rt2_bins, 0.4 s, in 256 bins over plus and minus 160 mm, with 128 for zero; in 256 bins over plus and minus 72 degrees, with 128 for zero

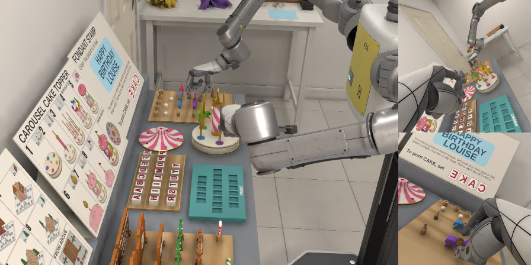R 604 -310 947, 22 20 -95, 98 -1 22, 12, tips 15 31 134, 16 71 136, 7 47 80, -10 44 71. L 489 300 1137, 9 -33 -94, -25 91 -34, 0, tips 27 -85 102, 31 -119 131, 5 -44 70, -10 -41 63. Base. Camera 559 1314 1768, 1 -86 -51, -100 -3 3

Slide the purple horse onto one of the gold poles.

0 127 128 124 128 128 128 226 128 128 128 128 128 128 128 128 128 128 128 128 128 128 128 128 128 128 255 128 128 128 128 128 128 128 128 128 128 128 128 128 128 128
